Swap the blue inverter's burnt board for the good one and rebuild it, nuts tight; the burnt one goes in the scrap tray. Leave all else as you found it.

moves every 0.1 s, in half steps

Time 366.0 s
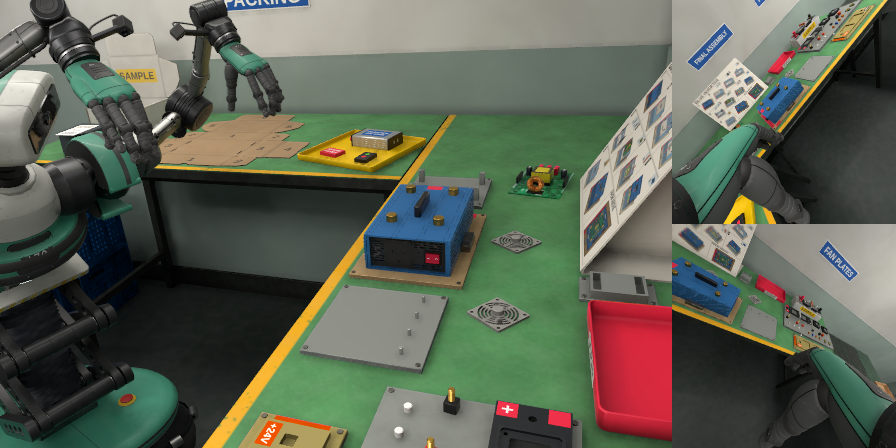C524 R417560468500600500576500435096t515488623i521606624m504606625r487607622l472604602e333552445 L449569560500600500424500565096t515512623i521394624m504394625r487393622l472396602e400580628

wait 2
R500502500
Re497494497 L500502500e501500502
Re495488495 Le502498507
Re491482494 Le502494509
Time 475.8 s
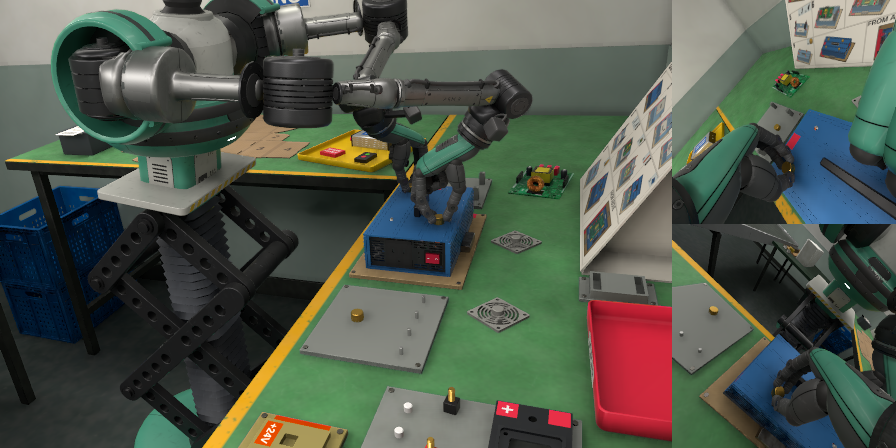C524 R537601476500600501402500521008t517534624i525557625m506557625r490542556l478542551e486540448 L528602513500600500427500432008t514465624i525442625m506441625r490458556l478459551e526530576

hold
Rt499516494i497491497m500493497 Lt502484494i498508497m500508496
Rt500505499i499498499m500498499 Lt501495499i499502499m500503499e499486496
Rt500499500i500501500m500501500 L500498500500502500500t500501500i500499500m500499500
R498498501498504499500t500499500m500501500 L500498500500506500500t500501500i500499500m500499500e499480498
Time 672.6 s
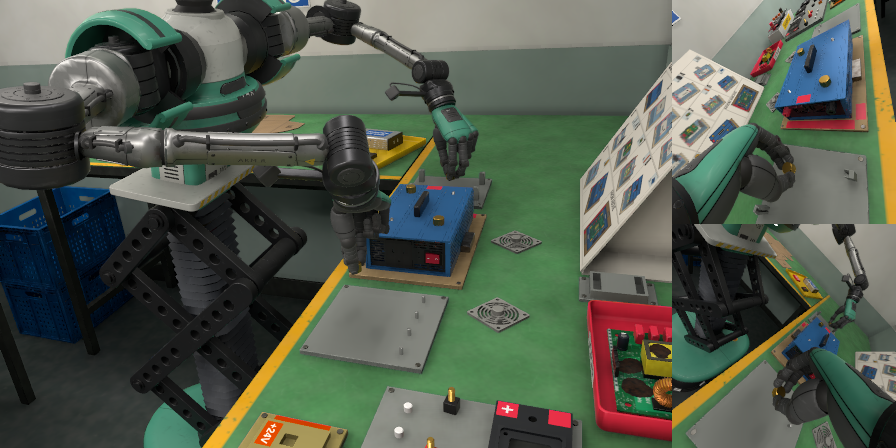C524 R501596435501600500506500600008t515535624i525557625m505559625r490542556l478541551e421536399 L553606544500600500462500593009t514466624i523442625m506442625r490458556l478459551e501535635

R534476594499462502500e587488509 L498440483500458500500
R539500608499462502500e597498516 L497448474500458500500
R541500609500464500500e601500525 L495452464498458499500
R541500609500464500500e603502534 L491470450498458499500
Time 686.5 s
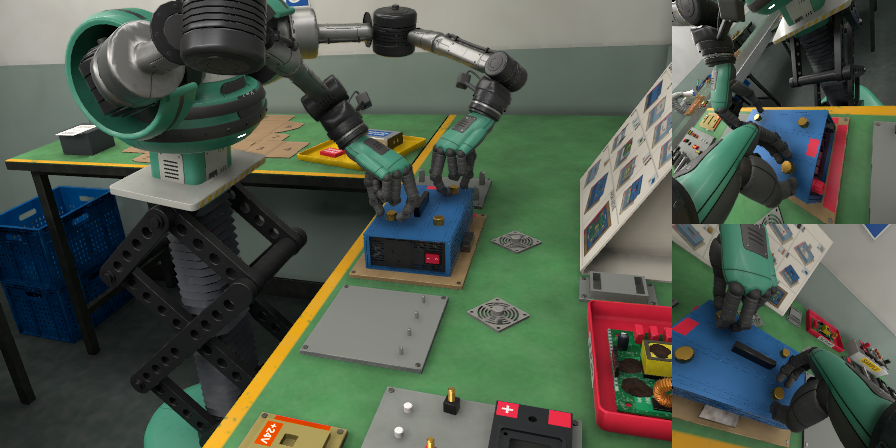C524 R518601482500600499591500459027t515526624i524568625m506567625r490541563l478540556e467514421 L548601506501600501586498551027t515474624i524432626m506432625r490459563l478460556e531538586

R500498500500382500500r500500502l501499503e413488439 L498498501496382499500r500500502e475478607
R498500499502386501500 L498498501496384499500
R501498498502406501500r500500502e453470483 L498498499496404499500r500501501l501500502
R502498499502426501500r500500502l500501501 L499498498496426499500r500501501e483464541
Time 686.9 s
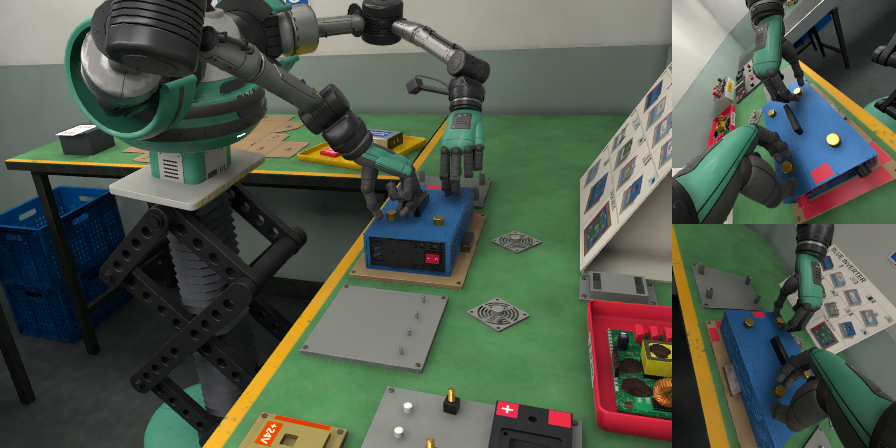C524 R517601482500600499594500534026t515526624i524568625m506566625r490541565l479538559e453511412 L548601506501600501526499597027t515474624i524432626m506432625r490459565l478460558e526533604

R502500501502438501500 L498498499498438499500
R502500501502442501500m501503501e515432545 L498498501498442499500
R502498499500454500500e516448540 L498500499498452499500
R506496500499464498500m500501500 L498500499498462499500
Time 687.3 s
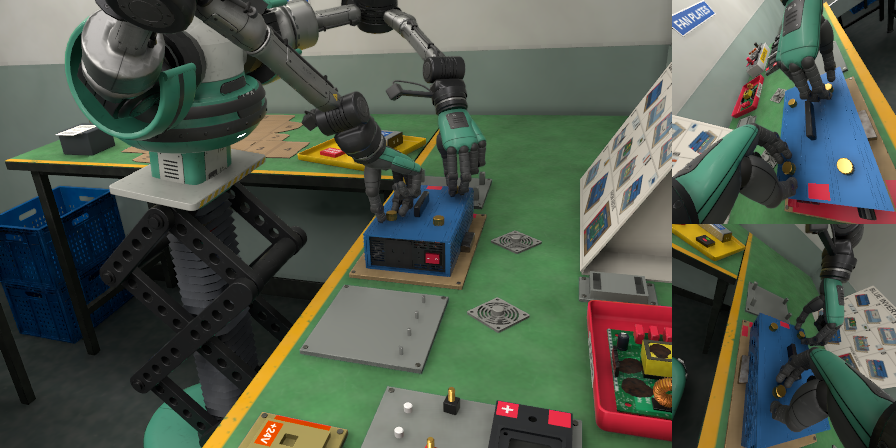C524 R517601482500600499574500568027t515526624i524568625m506568625r490541566l479539559e454499419 L548601506501600500487500599027t515474624i524432626m506432625r490460566l479460559e524527607

R502498501500468500500 L498498499500468500500
R498500499502468501500m500499500 L498500499500468500500
R499500498502468501500e482584454 L499500498500468500500e499506504
R500500500500466500500 L498500499500468500500
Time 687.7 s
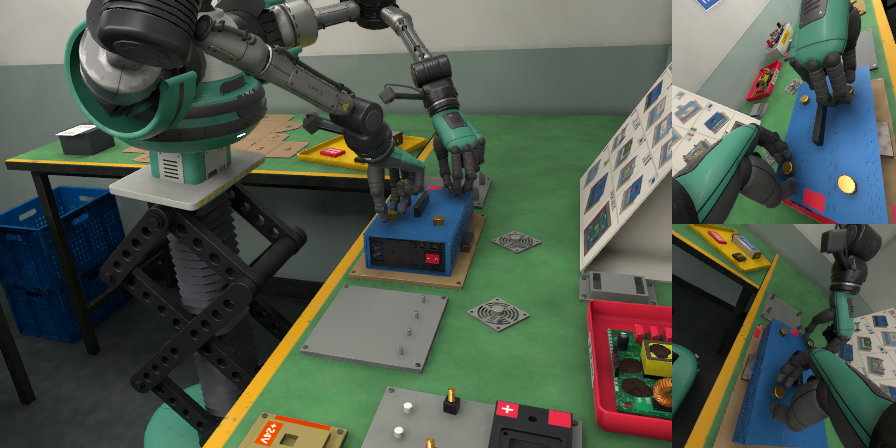C524 R518601482501600500557500582026t515526624i524568625m506568625r490541566l479539559e452511411 L547601506501600500465500594027t515474624i524432626m506432625r490460566l479460559e523525608

R499500502500466500500e491566479 L499500502500468500500e500522506
R499500502498450499500e503576482 L499500502500450500500e502540501
R499502498498424499500 L499502502500422500500e508550486
R501500498499400502500 L501500498500400500500
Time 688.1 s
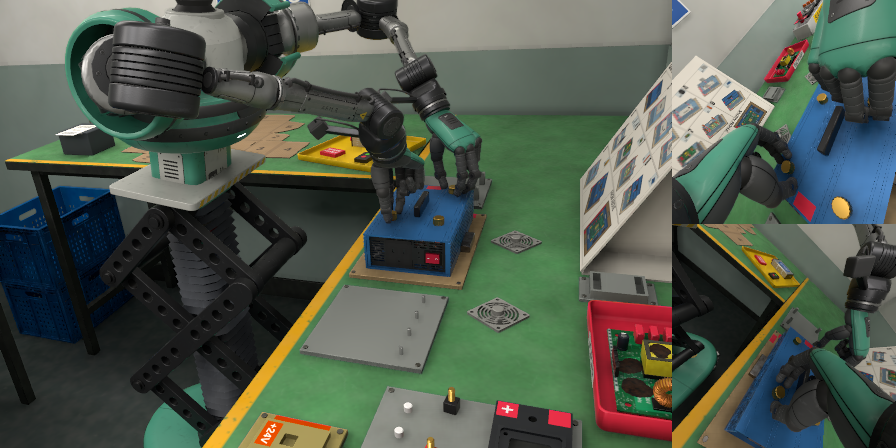C524 R518601482500600499525501597026t515526624i524568625m506567625r490541566l479539559e453525408 L547601507500600501435499576027t515474624i524432626m506432625r490460566l479460559e524532608

R502498501502386501500 L501498496499388498500
R499500502502392501500 L499500498499394498500e530514419
R499500502500414500500 L498500499499414498500
R499500502498444501500e542502534 L498500499501442498500
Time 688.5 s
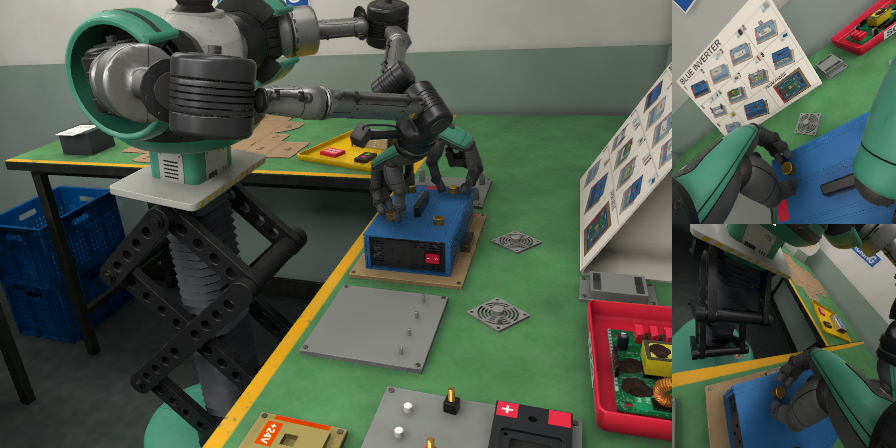C524 R518601482500600500456500590026t515526624i524568625m506567625r490541566l479539559e465533416 L547601506500600499401501516027t515474624i524432626m506432625r490460566l479460559e529536595

R499498502498472499500 L498498499502472501500
R498498499 L498498499502492501500
hold
hold
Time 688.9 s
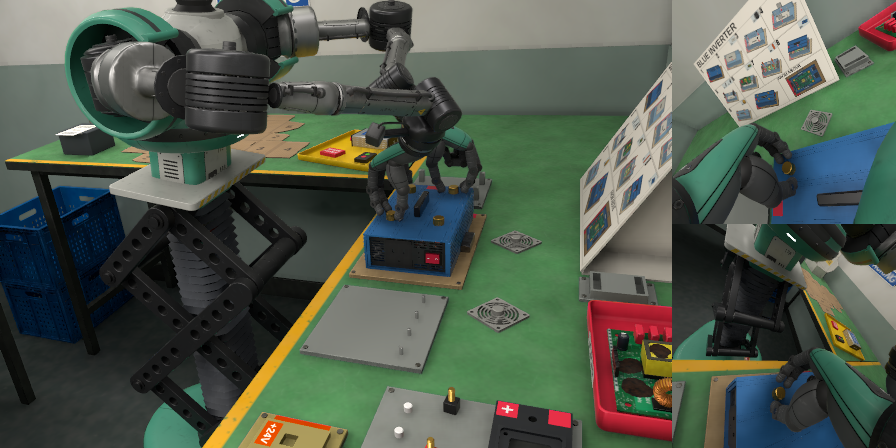C524 R518601482501600500445501584026t515526624i524568625m506567625r490541566l479539559e468533418 L547601506500600500400500504027t515474624i524432626m506432625r490460566l479460559e530536591

Ri500499500m500498500 Lt500499501i500503500m501502500
R502500501t500503500i500496500m500495500 Lt500497501i500505500m501505500
R502500501500504500500m500495500 L500500500500502500500t500496500i500506500m500505500
R500500500500508500500t500503500i500496500m500495500 L500500500500508500500t500494500i500506500m500505500
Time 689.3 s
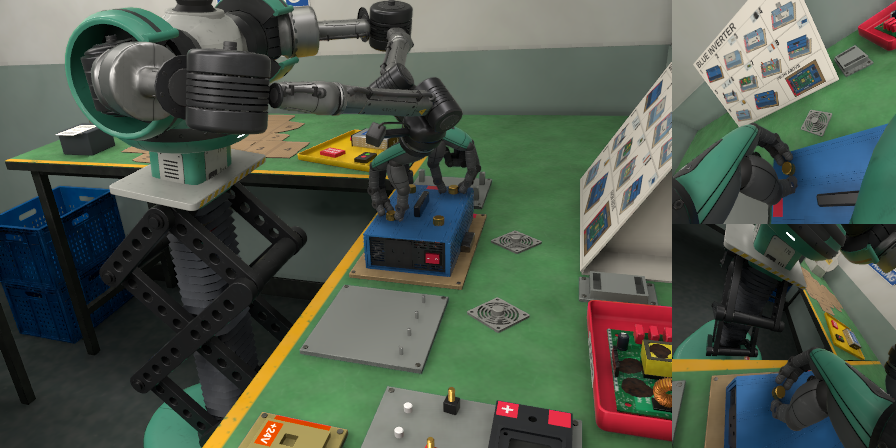C524 R518601482501600500446501584021t515528624i524564625m506563625r490541566l479539559e468533418 L547601506500600500400500504020t515472625i524437626m507436625r490460566l479460559e530536591

R498500499500520500500t500503500i500496500m500495500 L500500500500520500500t500495500i500506500m500505500
R500500500500538500500i500496501m500499500 L499498502500538500500t500495500i500506500m500505500
R501500498500570500500t499503500i500496500e452486464 L499498502502570501500t500499500i500502500m500501500e483488562
R501500498500598500500t499503501i500494500 L498500501501598502500t501490497i499505498m500504498r500500499l500500499
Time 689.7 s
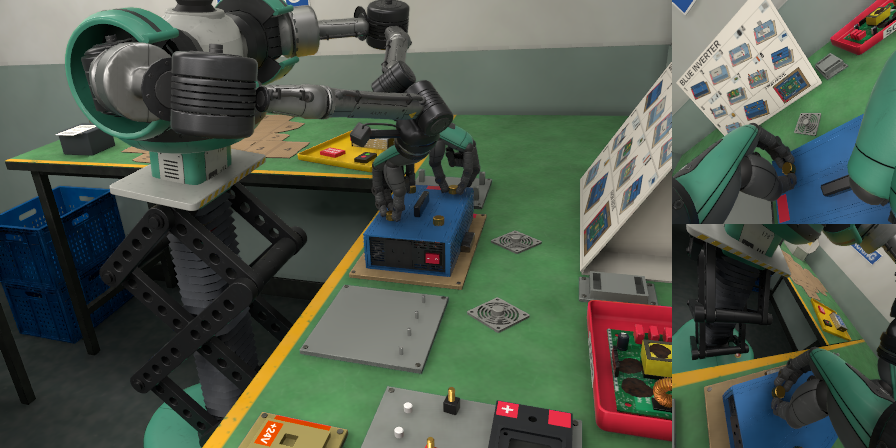C524 R518601482500600499470501596015t515531624i524560626m507561626r490541566l479539559e463532414 L548601506500600501405500530013t515468625i524441626m507440626r490460566l479460559e528535598

R499498498501612498500t500503500i499499499e425464455 L498500501501612502500t502480493i498510496m499508496r500500497l500500497
R501498498501612498500t500504500i499499499e441444474 L498500501499612502500t502474489i497513494m499512494e477468556
R501498498501594498500t500505500 L499498502498596501500t502477490r500500497l501500497e485450523
R500498500501574498500t501508498i499492498m500495498r500500499 L502496501498574501500t503477491i497515494m500513494r500500497
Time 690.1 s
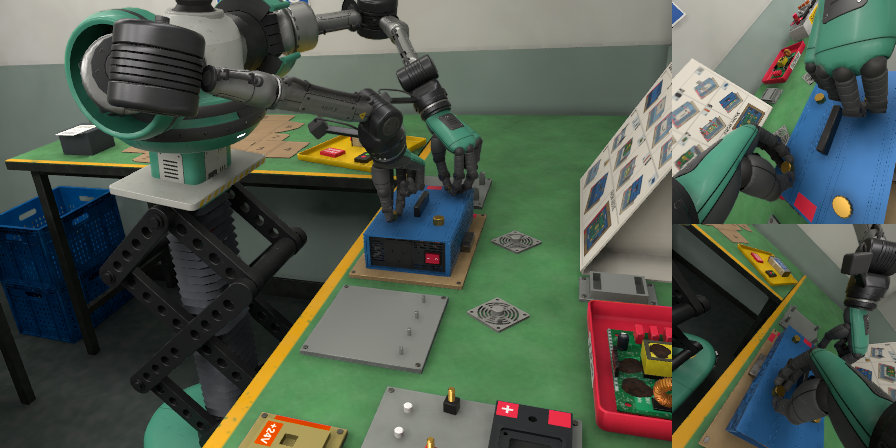C524 R518601482500600499542501591012t515534625i524561626m506562626r490541566l479539559e451522408 L547601506500600501450499587009t515465624i524442625m506440625r490460563l479460556e523530608

R500498500501562498500t502517494i498487496m499491496r500500497l500500497 L502496501500562500500r500500497l501499498
R500500500500560500500t502524489i496483494m499488494l501500497e496468507 L502496501500558500500r500500497l500500498
R500500500500560500500m499490495r500500497e491510494 L502496501499560502500e507512489
R500500500500564500500t503524490m500490496r500500497l501501498e487550480 L502498501499564502500i496514495r500499497l500500498e506508493
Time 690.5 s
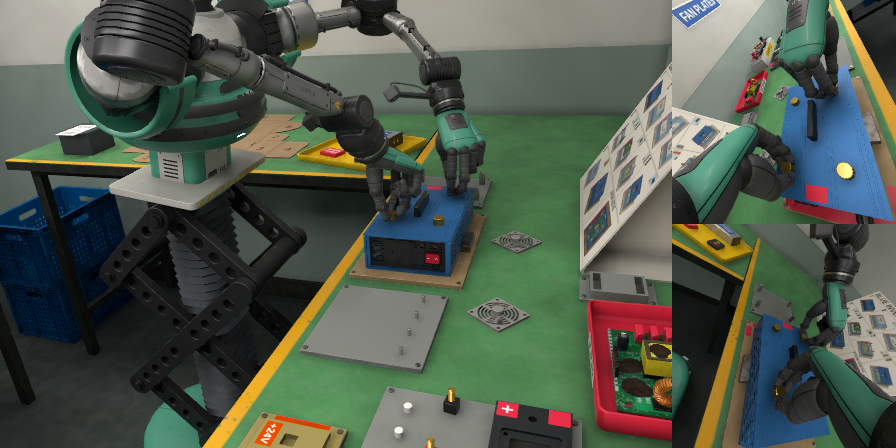C524 R517601482500600499575501566009t515535624i524559626m506559624r490541563l479539557e450515409 L547601506500600501489499599008t515465624i525442625m507440625r490460559l479460554e524529608

R501498498501568498500l501500498e491568481 L502496501500568500500e505502491
R502500499501578498500i497484494r500500497l500500498e506566491 L502496501502576501500e515534467
R502498499500596500500l500500498 L502498501502594501500r499499499l500499499
R502500499500610500500t502524490r500501497l500500498 L502498501501610502500e528538419
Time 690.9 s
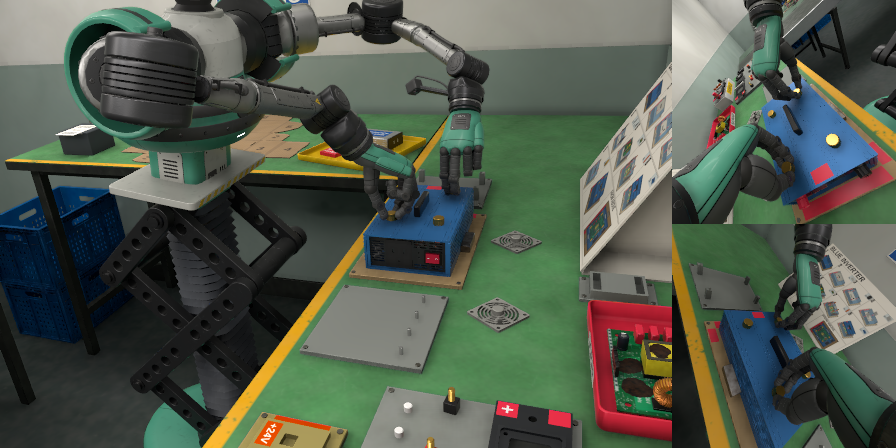C524 R517601482500600500598500518009t515535624i524560626m506559625r490540560l479540554e451527407 L548601506501600501542499591009t515465624i524442626m507440625r490459557l479460552e527535601

R502500499501618498500 L502498499501618502500
R502498499499618498500r500501498l500501498e594518565 L501498498501620502500t504477491i497515494r500498499l500499499e522512388
R502498499498618499500 L501498498502618501500
R502498499500618500500m499492496r500501498e582518578 L500498500502618501500
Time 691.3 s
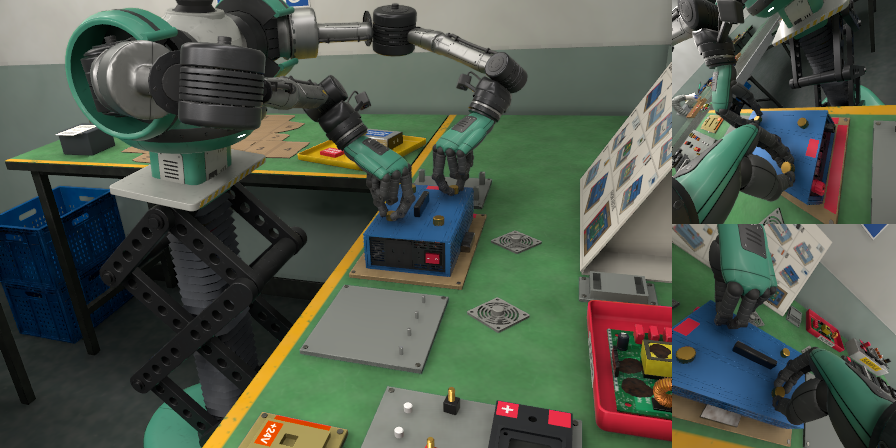C524 R518601483501600500581499441009t515534624i524558626m506558625r490542557l479541552e469532419 L548601506500600500595500532009t515465624i524442626m507440625r490457556l478458551e531538581

R501498498500618500500e572490580 L500498500502618501500
R501498496499608502500i497486495r499501499l500501499e559460580 L500498500504608499500
R501498496498588501500e541454563 L500498500502586499500
R499498496499558502500e523464544 L500498500502556499500
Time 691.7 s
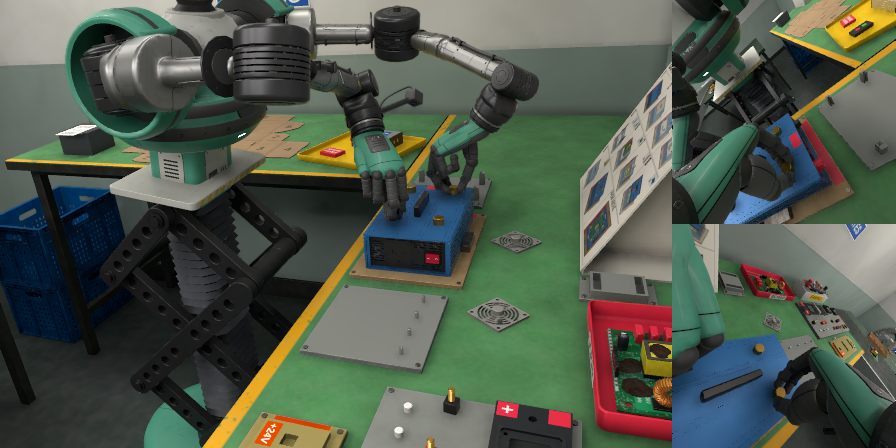C524 R518601483501600500521500402008t514534624i524557626m505558624r490542556l478542551e480528434 L548601506500600500592500461009t514465624i524442626m507440625r490457556l478458551e530537563

R499498496499530502500 L500498500502526501500t504482494i498511496m499510495
Li498510496
L500498500500500500500t504479492i498511495m499511494
Lt505477491i497513495m499512494
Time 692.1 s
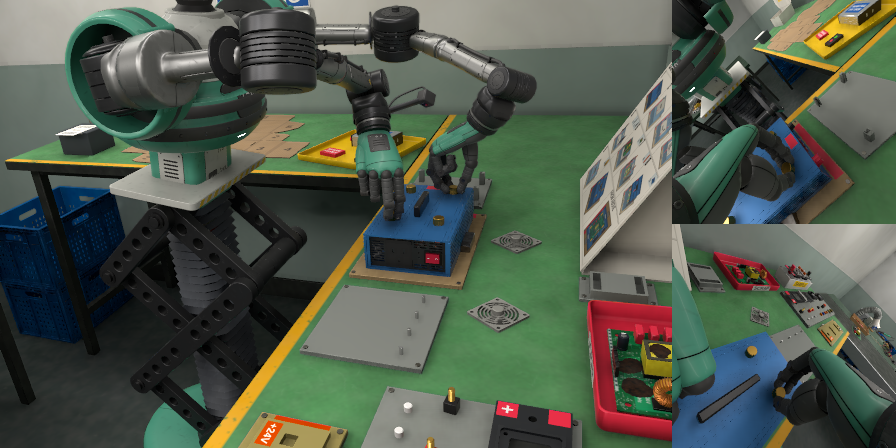C524 R518601483501600500508499400008t514534624i524557626m505558624r490543556l478542551e482526436 L548601506500600500586500450009t515466624i524443625m507440625r490457556l478458551e530537561

Rt503521492i498489496m500494497 Lt504480492i498510496m499510495
R499498496500498500500t501508498i499496499m500498499e498488499 Lt501492498i499504499m500504499
Rt500499500i500501500m500501500e499480504 Lt500501500i500499500m501500500
Rt500499500 L498498499501498498500t500502500m500499500
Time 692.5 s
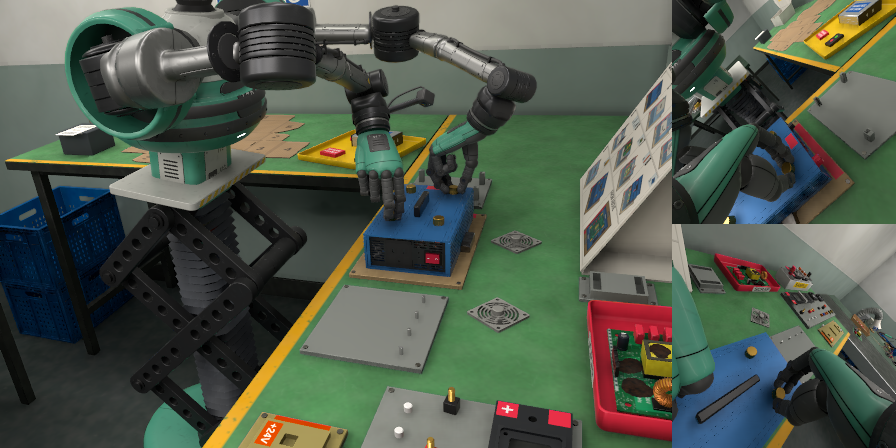C524 R518601482501600499509499400012t513531625i524558626m505558625r490543556l478542551e482524437 L548601506500600500587500450012t514467624i524441626m507439626r490457556l478458551e530537561

R499498498501496502500t500500499i500502500m500502500e498480501 L500498500500494500500t500502500i500499500m500498500
R499500498501482502500t500499500i500503500m500503500e496476501 L500500500500482500500t500502500i500498500
R498500499499464502500t500497499i500506499m500506500r500500501l500500501 L500498500498466499500t500504500i500494500m500495500r500500501l500500501
R500498500500434500500t501494500i500508500m500508501r500500503l500499504 L498498501499434498500t501506500i500490499m500492499r500502504l500502504e508502546
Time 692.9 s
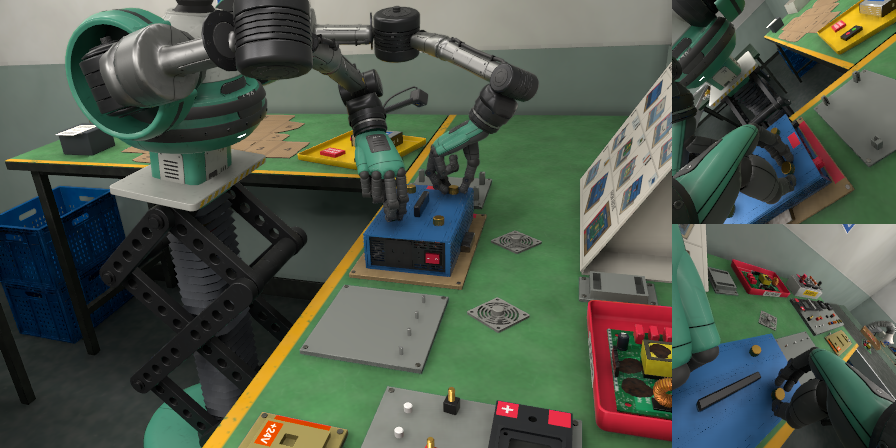C524 R518601482500600499526499403020t514528624i524563625m505563625r490542557l478542551e481520436 L548601506501600500594499465020t514471624i524437626m507435625r490457557l478458551e530538563

R500498500500404500500m501505501r500499503l501497504e462482450 L498500501498404499500i499493500m500494500r500501503l500501503
R498498499500388500500t501498500m501503500r500498506l501499504 L499500502498386499500t501502500i499497500m500499500r500502506l501502505
R498500499500384500500i500501500m501501500l500500502 L499500502498382499500l500500503e499500610
R500500500500382500500t501501500r500500504l500500502 L500498500498382499500r500500504l500500503
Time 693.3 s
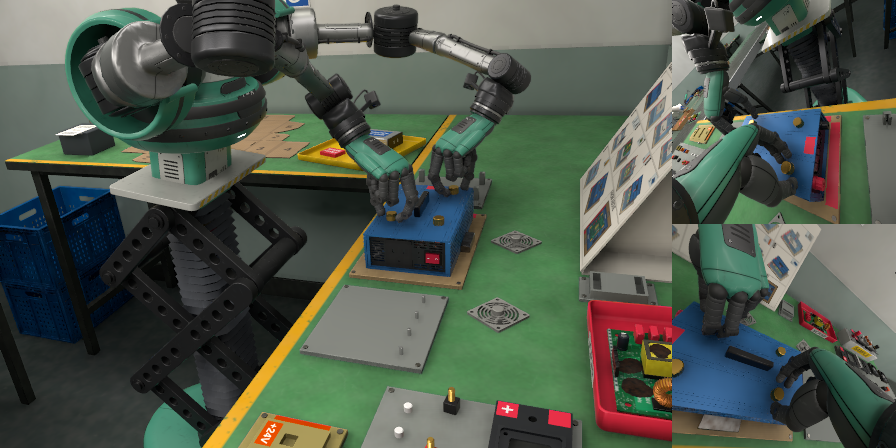C524 R518601482500600500586499448027t514525624i524568626m506567625r490540563l478540556e471516425 L548601506501600501591499540027t515474624i523432626m507432625r490460563l478460557e531538580

R500500500500382500500r500500502l500500502e414482429 L498496499496382499500r500500502l500500502e484486614
R498500499500382500500r500500502 L498498501496382499500r500500502
R498498499502384501500r500500502l501500502e425478457 L498498501496384499500r500500502e471472598
R498498499502402501500 L498498499496402499500l501500501
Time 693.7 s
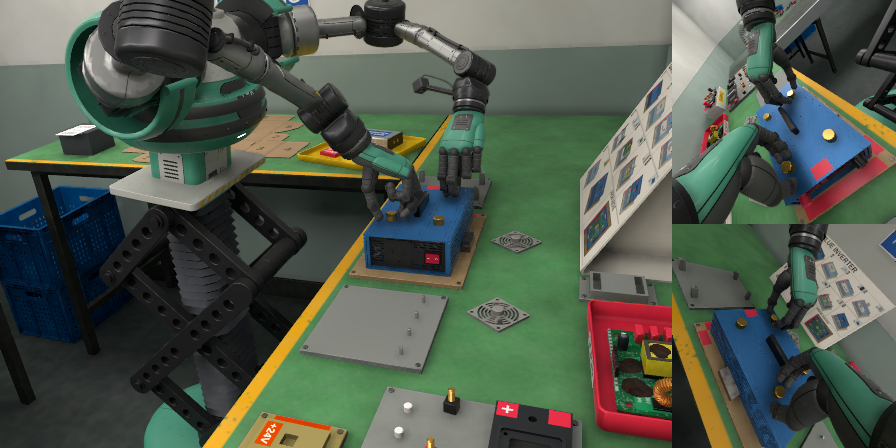C524 R517601482500600499597500526027t515526624i524568626m506567625r490541565l478540558e455513413 L548601506500600501535499594027t515474624i523432626m507432625r490460565l478460558e527535601

R501498498502424501500r500500501 L498496499496424499500r500500501e483460541
R499500502502438501500l500499501 L498500499498438499500l501501501
R502500501502442501500m500503501 L500500500498442499500
R504498499500452500500e518436546 L500498500498450499500
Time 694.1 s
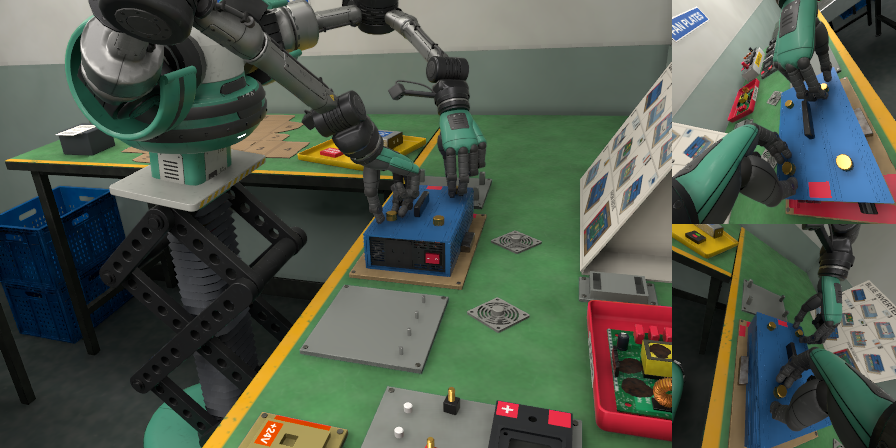C524 R517601482500600500576500565027t515526624i524568626m506568625r490541566l478539560e453503416 L548601506500600500492500600027t515474624i523432626m507432625r490460566l479461560e524528607

R507496498499462498500m500501500 L498498501498460499500
R502498501500468500500m500499500 L498500501500468500500
R498500499502468501500m500499500 L499500498500470500500e499506504
R499500498500468500500e483582454 L499500496500468500500
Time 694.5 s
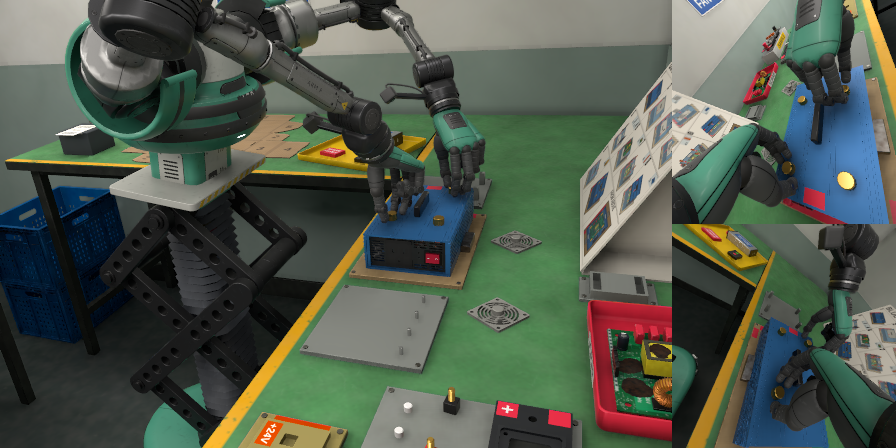C524 R518601482501600500560500580027t515526624i524568626m506568626r490541566l478539560e453507414 L547601506500600500469500595027t515474624i523432626m507432625r490460566l479461560e523525608

R501500498500468500500 L500500500500468500500e498520506
R499498502500468500500e494560476 L499498502500468500500
R499502502500456500500e501576482 L497502503500456500500e501538502
R498502499498428501500 L498504501500428500500e506554491
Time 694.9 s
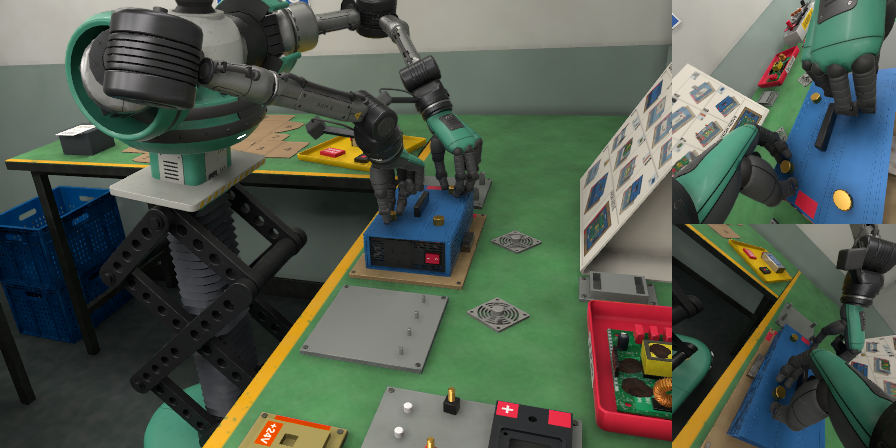C524 R518601482500600499536501593027t515526624i524568626m506567626r490541566l478539560e452521408 L547601507500600501444500583027t515474624i523432626m507432625r490460566l479461560e523530609

R501496496500404500500 L501498498501404498500
R499500502502388501500 L501502498499388498500
R499500502502390501500 L501498498499390498500
R501500502500410500500e564518546 L499498498499410498500
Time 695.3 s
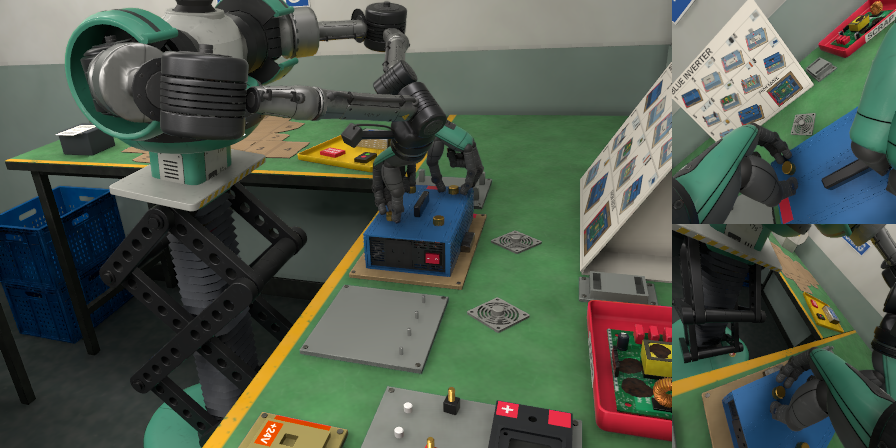C524 R518601482501600500464500593027t515526624i524568626m506567626r490541566l478539560e462532413 L547601506500600500403500524027t515474624i523432626m507432625r490460566l479461560e527537600

R500500500498436499500 L498500499501436498500
R500500500498466499500 L498500499502466501500
hold
hold
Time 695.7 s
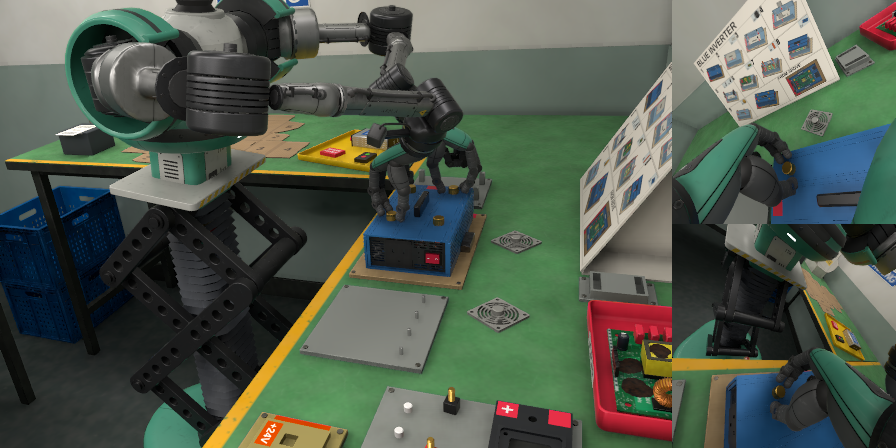C524 R518601482501600500445500584027t515526624i524568626m506567626r490541566l478539560e468533418 L547601506500600500400500503027t515474624i523432626m507432625r490460566l479461560e529539592

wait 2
R498498501t500501500i500497500m500498500 Lt500499500i500502500m500501500
R498498501500502500500t500505500i500494500m500494500 L500498500500502500500t500495500i500506500m500505500
R500498500500504500500i500494500 L500498500500504500500
R500500500500508500500t500505500i500493500m500494500 L500498500500508500500t500495500i500506500m500505500
